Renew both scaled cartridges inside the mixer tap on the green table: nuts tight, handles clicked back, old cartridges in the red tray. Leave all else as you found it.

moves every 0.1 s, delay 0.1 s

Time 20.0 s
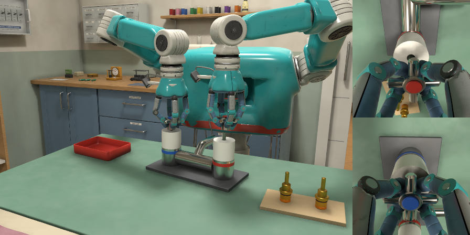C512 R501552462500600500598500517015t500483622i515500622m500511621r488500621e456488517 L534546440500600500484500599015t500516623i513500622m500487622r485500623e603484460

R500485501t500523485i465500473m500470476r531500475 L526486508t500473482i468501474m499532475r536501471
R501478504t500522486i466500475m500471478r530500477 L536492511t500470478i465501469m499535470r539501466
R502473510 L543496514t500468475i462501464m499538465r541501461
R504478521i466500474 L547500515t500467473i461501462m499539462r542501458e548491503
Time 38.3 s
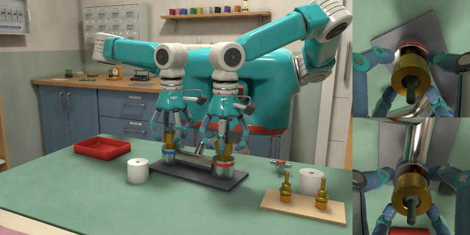C512 R501561462500600500402500480055t500466623i534500623m500535623r466500623e451504514 L534562440500600500464500407055t500534623i534500623m500466623r466500623e599485461

R500498501500555500500 L500498501500555500500
R500499501500555501500 L500499500500555500500
R500498500500555501500 L501499500500555500500
R501498501500555500500 L501499501500555500500
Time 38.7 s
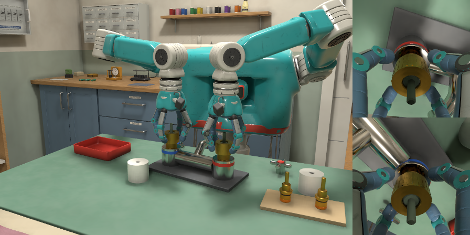C512 R501561462500600500420500559055t500466623i534500623m500535623r466500623e451501515 L534562440500600500406500465055t500534623i534500623m500466623r466500623e601489458

R501499501500556500500 L500499501500556500500
R500499501500556501500e503491501 L500499501500555499500e501508497
R500498501500556501500 L501498501500555499500
R500498501500555500500 L500498501500555500500
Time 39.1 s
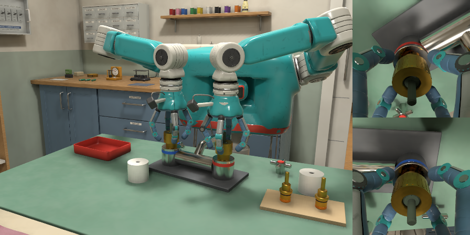C512 R501561462500600500491500600055t500466623i534500623m500535623r466500623e452498515 L534562440501600500411500546055t500534623i534500623m500466623r466500623e603493456

R500498501500555500500 L500499501500555500500
R500499501500556500500 L500499501500556500500e503505498
R500499501500556501500 L501498501500556500500
R501498501500555501500 L501498501500555499500
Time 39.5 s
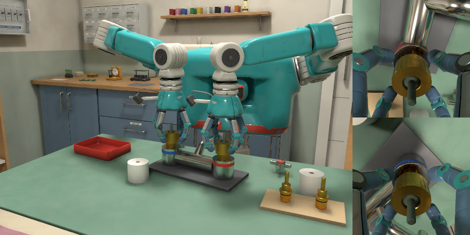C512 R501561462501600500568500574055t500466623i534500623m500535623r466500623e453495516 L534562440500600500475500597055t500534623i534500623m500466623r466500623e604497455

R501498501500555500500e506488501 L500499501500555499500
R500498500500555500500 L499499501500555500500
R500498501500552500500 L500499501500552500500
R500499501500546500500 L501499501500546499500
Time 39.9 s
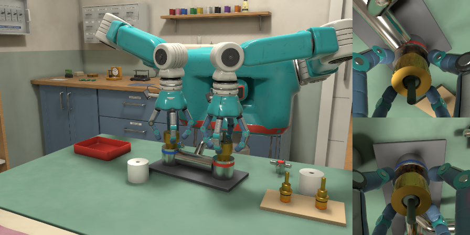C512 R501561462500600500600500500055t500466623i534500623m500535623r466500623e456490516 L533562440500600500554500584055t500534623i534500623m500466623r466500623e604500454

R500499501500527500500 L501498501500527499500
L500498501500509500500
R501498501500501500500
hold
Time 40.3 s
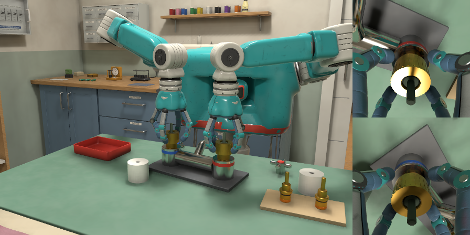C512 R501561462501600500591499458055t500466623i534500623m500535623r466500623e457488516 L534562440500600500585500553055t500534623i534500623m500466623r466500623e605502453

Rt500504500i496500500m500496500r504500500 L500499501500500500500t500496500i496500500m500504500r504500500
R500499501500501501500t500512500i489500500m500488500r512500500 L500499501500502500500t500488500i488500500m500512500r512500500
R500499501500503501500i489500500m500488500r512500500 L500498501500503500500t500488500i488500500
R500498500500502500500t500503499i495500499m500494499r506500498 Lt500496499i494500499m500506499r506500499
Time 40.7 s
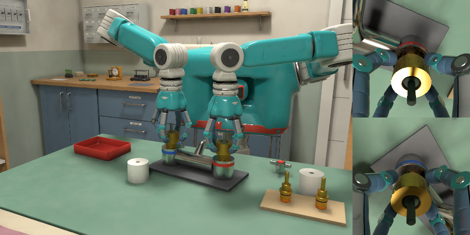C512 R501561462500600500590500457041t500473623i528500623m500528623r472500624e457488516 L534562440500600500586500551041t500526623i528500623m500472623r472500623e604502453

R500498501500498500500t500514493i479500490m500479490r521500489 L500498501500498500500t500486493i479500490m500521490r520500490
R500498501500491500500t500526485i465500478m500465477r536500477 L500498500500491500500t500474484i464500476m500536477r535500477
R501496501500482500500t500524487i467500480m500467479r533500480 L501496501500482500500t500469479i459500468m500541469r541500469
R501495501500466499500i468500481m500468481 L501496501499466500500t500469479i459500467m500541468r541500468e501493502
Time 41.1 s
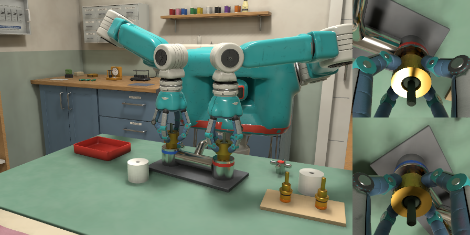C512 R501561462500600500593500464035t500476622i524500622m500525622r476500622e457489516 L534562440501600501581499559035t500524622i524500622m500476622r476500622e604502453

R501496501500452499500t500525485i465500477m500464476r536500476 L500495501499452501500t500469479i459500467e500489503
R501495501499446500500t500528482i461500472m500461472r539500472 L500495501499445501500
R501496501499445500500t500531479i459500467m500458466r542500467 L500495500500444501500
R501496501500444499500m500458467 L500495500500444501500
